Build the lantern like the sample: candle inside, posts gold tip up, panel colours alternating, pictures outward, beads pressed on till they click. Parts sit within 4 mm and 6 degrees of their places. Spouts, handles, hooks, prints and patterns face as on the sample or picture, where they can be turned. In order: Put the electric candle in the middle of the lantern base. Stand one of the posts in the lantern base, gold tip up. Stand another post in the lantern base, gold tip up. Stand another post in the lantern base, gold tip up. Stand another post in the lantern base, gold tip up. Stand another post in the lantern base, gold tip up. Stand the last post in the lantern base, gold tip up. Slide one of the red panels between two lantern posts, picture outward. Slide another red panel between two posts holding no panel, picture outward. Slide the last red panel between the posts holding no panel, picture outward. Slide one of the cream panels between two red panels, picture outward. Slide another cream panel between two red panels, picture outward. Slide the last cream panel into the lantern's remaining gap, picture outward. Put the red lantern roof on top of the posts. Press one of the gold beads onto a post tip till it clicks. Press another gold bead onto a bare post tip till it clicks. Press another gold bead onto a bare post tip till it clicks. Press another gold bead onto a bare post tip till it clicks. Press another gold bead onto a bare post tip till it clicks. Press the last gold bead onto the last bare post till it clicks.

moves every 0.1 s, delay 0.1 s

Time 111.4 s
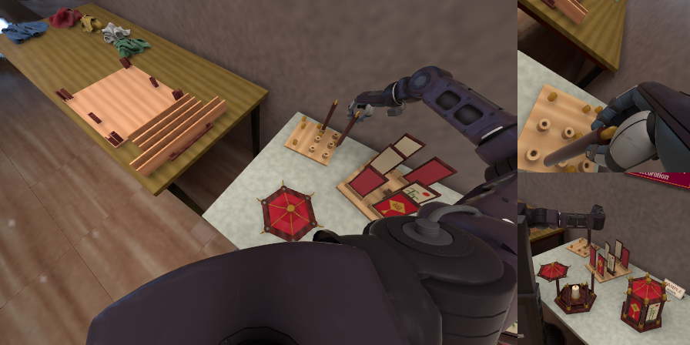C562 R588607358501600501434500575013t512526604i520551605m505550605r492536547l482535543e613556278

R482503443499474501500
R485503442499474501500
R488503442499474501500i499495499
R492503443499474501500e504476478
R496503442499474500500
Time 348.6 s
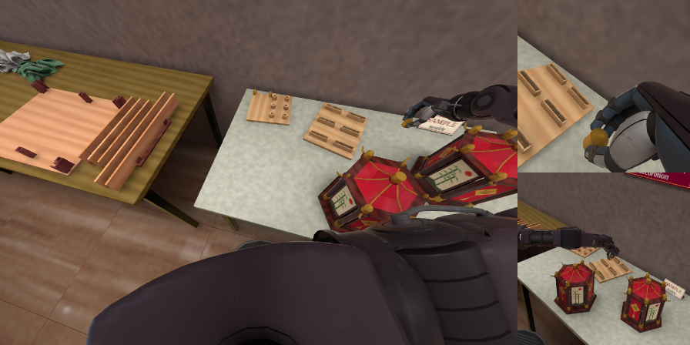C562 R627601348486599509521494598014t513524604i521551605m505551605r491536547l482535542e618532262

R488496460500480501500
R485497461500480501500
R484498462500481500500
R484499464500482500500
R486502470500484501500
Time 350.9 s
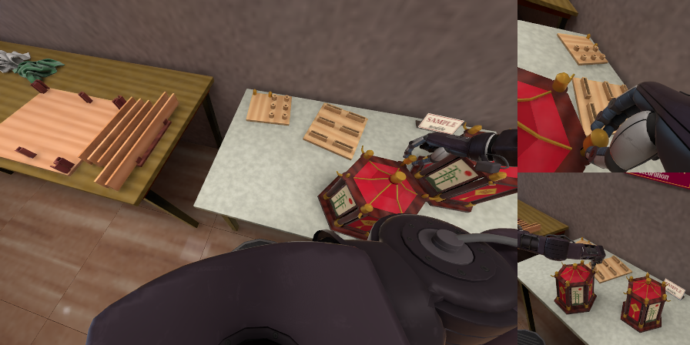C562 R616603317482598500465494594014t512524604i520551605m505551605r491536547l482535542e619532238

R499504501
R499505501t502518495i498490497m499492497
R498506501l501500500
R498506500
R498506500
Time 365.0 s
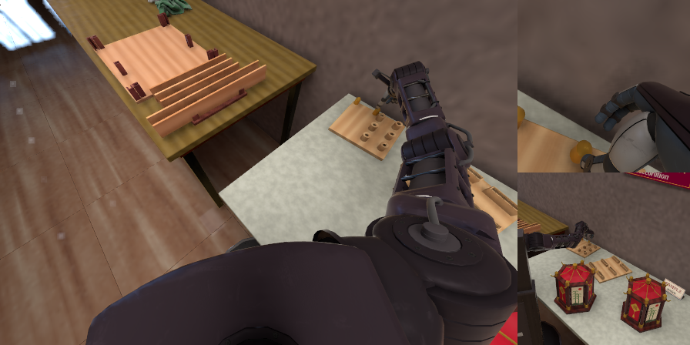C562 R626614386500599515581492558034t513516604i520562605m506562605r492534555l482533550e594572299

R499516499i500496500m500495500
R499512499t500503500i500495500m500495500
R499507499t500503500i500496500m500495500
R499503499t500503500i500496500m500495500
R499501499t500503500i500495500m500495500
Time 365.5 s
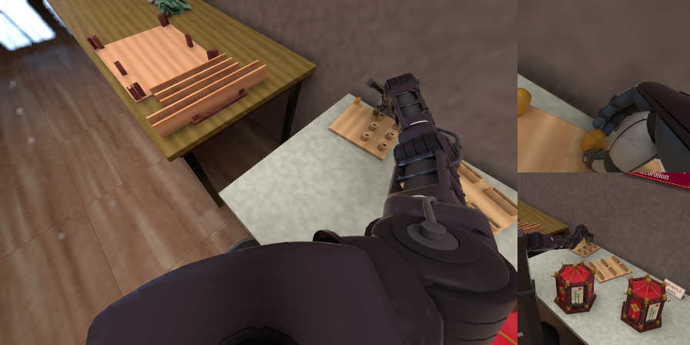C562 R626621386500599515581492558022t513520604i520555605m506555605r492534555l482533550e592574299

Rt500503500i500495500m500495500
Rt500499500i500495500m499500500
Rt500501500i499499500m499499500
Rt500507499i499498499m500497499r500500499
Rt501512497i499497498m500494497r500500497l501500498
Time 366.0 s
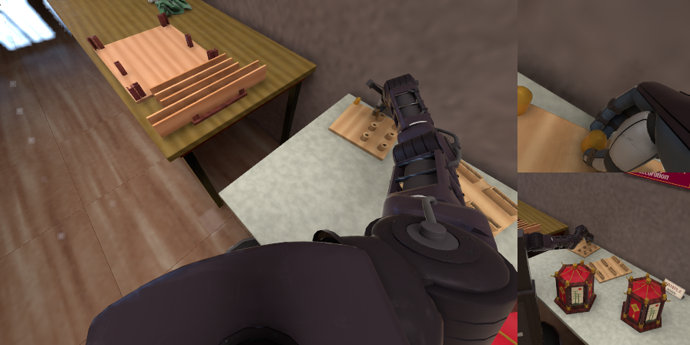C562 R626622386500599515581491558017t513521604i520550606m505551606r492534555l482533550e592575299

Rt500508498i500498499m500497498
Ri499497499m500496498l501500498
Rt500508498i499496499r500500498l501500498
Rr500500498
Rr500500498l500500498
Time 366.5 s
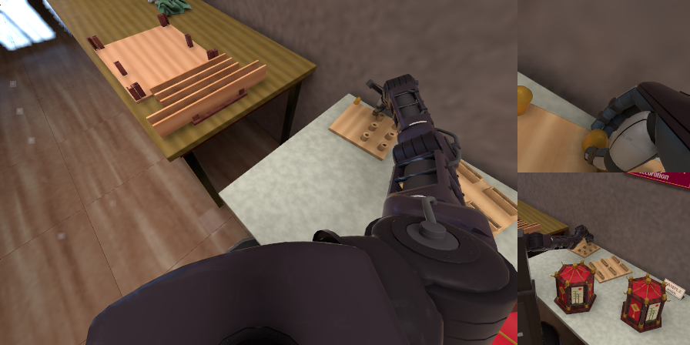C562 R626622386500599515581492558015t513523604i520551605m506550605r492534552l483533547e592575299

R499497499t501509498m499495498r500500498l500500498
R499494499r500500498e500494500
R500488499r500500498l500501498e500488500
R500482499i499495499r500501498e499483500
R499477499t501510497e500480500
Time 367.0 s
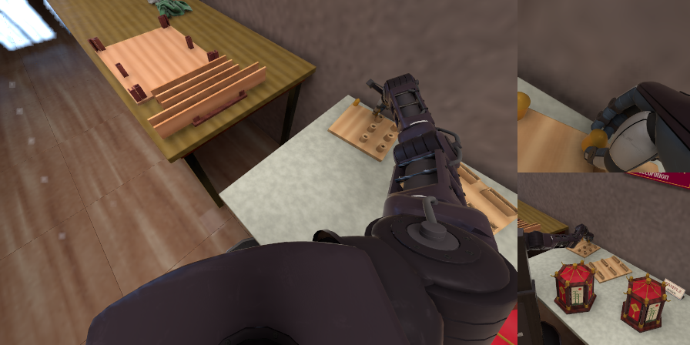C562 R626622386500599515581491558015t513523604i520551605m505550605r492533549l482533544e592575299

R498474499l500501499e501478499
R499475498r500501499e501479500
R500476498i500495498e500478500
R499477499t500510498m500495498l500501500e499478500
R499477499e500478501
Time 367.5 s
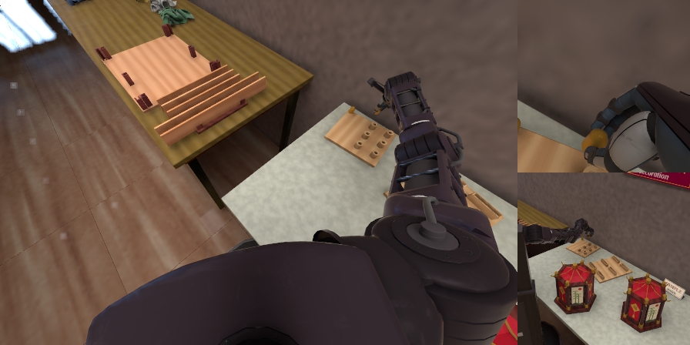C562 R626620386500599515581492558014t513523604i520551605m505550605r492535547l482535543e593575299

R499478499r499501500e500479501
R499479499e499480500
R499479499e499479500
R499478499t501511497e500478500
R499478499e500479500
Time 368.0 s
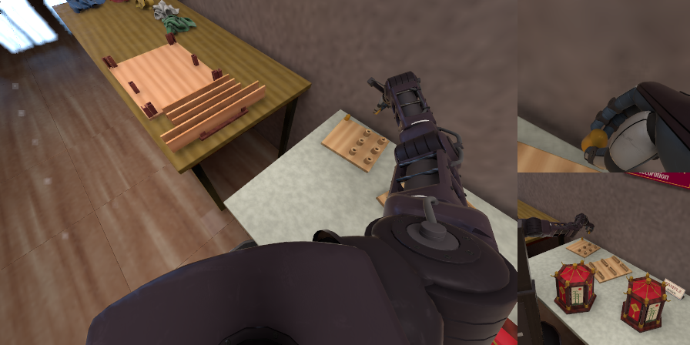C562 R626620386500599515581491558014t513523604i520550605m505550605r491536547l482535543e593575299

R499479499e499480500
R499479499i499495498m500494498e499480500
R499480498e499480500
R499478498e500478500
R499477499e499478501
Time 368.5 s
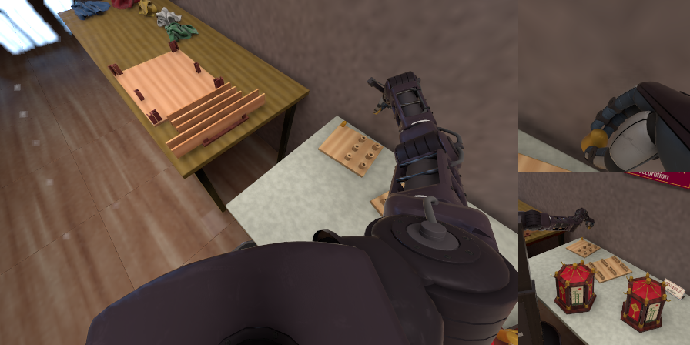C562 R626620386500599515581492558014t513523604i520550605m505550605r491536547l482535543e593575299

R499477499e499478501
R499478499e499478501
R499480499e499479501
R499484499e498481501
R499491499e497488501
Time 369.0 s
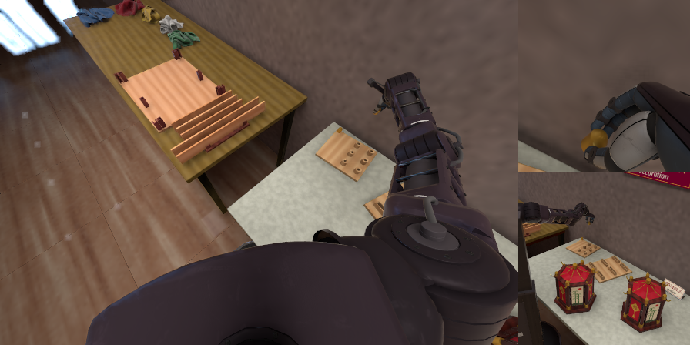C562 R626621386500599515581491558014t513523604i520550605m505550605r491536547l482535543e593575299

hold
hold
hold
hold
B500500499
B497502490
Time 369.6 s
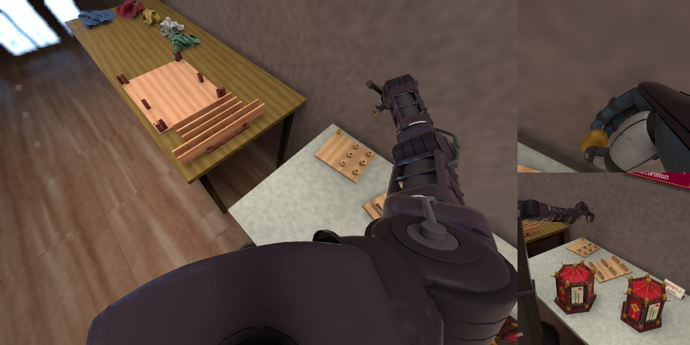C562 R626622386500599515581492558014t513523604i520550605m505550605r491536547l482535543e592575299

R499498498 B493506474
B489510457
R499496495 B487511448
B486511447
B488509457
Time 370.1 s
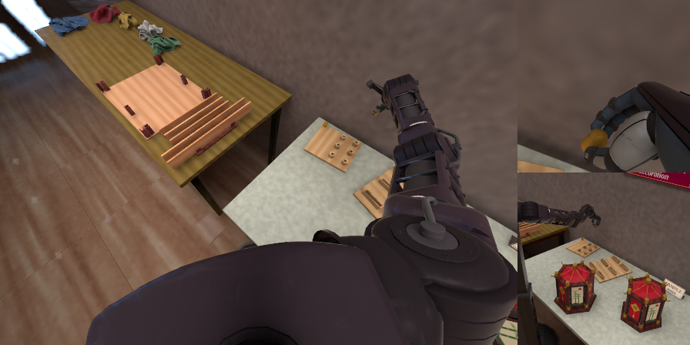C562 R626622386500599515581491558014t513523604i520550605m505550605r491536547l482535543e592575299

Rt502512497 B493506474
hold
hold
hold
hold
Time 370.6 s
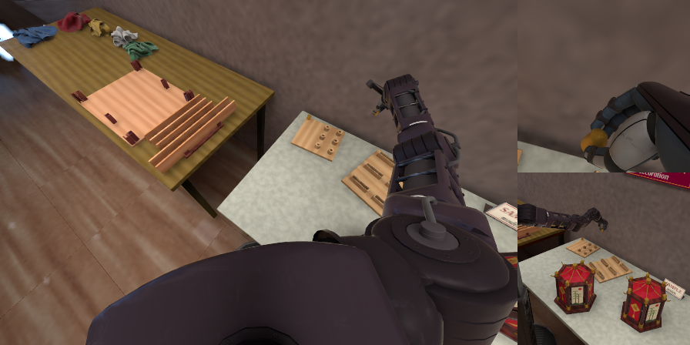C562 R626622386500599515581491558014t514523604i520551605m505550605r491536547l482535543e592575300

hold
R498491496500496500500
R497485494500491500500
R494481487500485500500
R490482479500482500500
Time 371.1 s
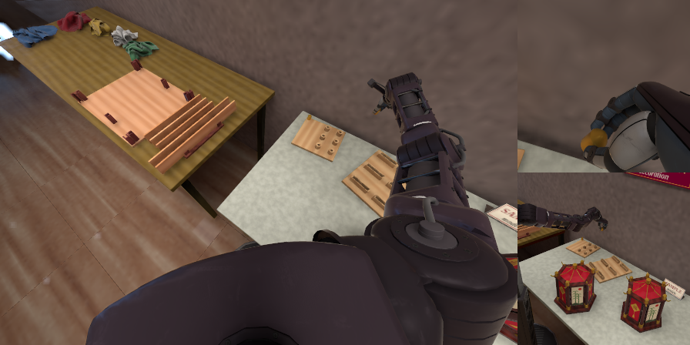C562 R626619385499599515578492562014t514523604i520551605m505550605r491536547l482535543e595574297

R486485473500480500500
R484488470500479500500
R483492469500479500500
R483495470500479500500
R484498470500479500500
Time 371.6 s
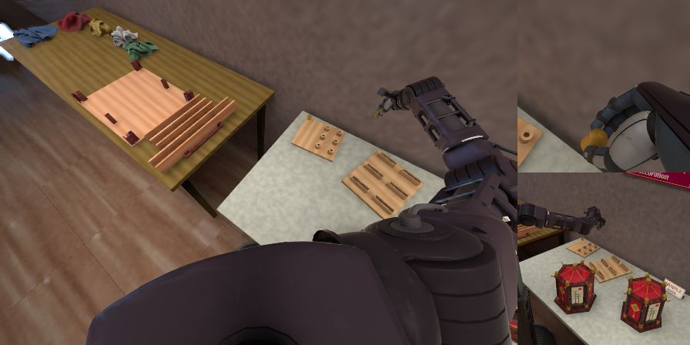C562 R619613373495599514552491585014t514523604i520551605m505550605r491536547l482535543e610568279

R484499470500479501500
R483499470500480501500
R483499470500480500500
R482499470499479500500t500511497i499495499e501451495
R483499470499479501500e499461495
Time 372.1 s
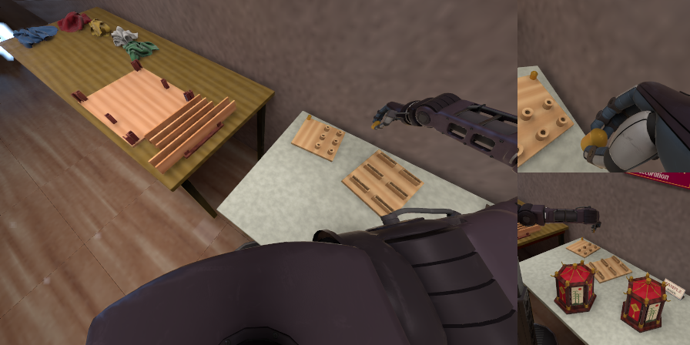C562 R611613358491599512519490598014t514523604i520551605m505550605r491536547l482535543e617546269

R484499470500480501500e500475490
R486499469501480500500
R486500469500480499500
R485499470500479500500
R485499470500479500500
